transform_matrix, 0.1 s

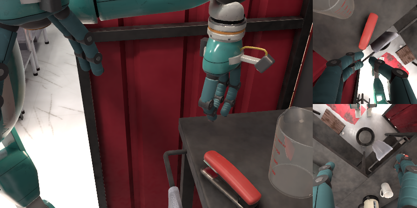R 435 -1 1124, 0 0 -100, 0 100 0, 126, tips 0 -75 146, 12 74 147, -12 74 147. L 542 269 980, 1 0 -100, 0 -100 0, 10, tips 0 17 145, 12 -10 146, -12 -10 146. Camera 755 -196 1330, -50 66 -56, 80 61 0
right matrix: -1.000 -0.002 0.001 0.435 -0.002 1.000 0.000 -0.001 -0.001 0.000 -1.000 1.124; gripper: 0.126; thumb: 0.000 -0.075 0.146; index: 0.012 0.074 0.147; middle: -0.012 0.074 0.147
left matrix: 1.000 0.001 0.008 0.542 0.001 -1.000 0.001 0.269 0.008 -0.001 -1.000 0.980; gripper: 0.010; thumb: 0.000 0.017 0.145; index: 0.012 -0.010 0.146; middle: -0.012 -0.010 0.146

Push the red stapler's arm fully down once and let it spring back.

left matrix: 1.000 0.001 0.008 0.545 0.001 -1.000 0.001 0.269 0.008 -0.001 -1.000 0.956; gripper: 0.000; thumb: 0.000 0.006 0.142; index: 0.012 -0.004 0.144; middle: -0.012 -0.004 0.144
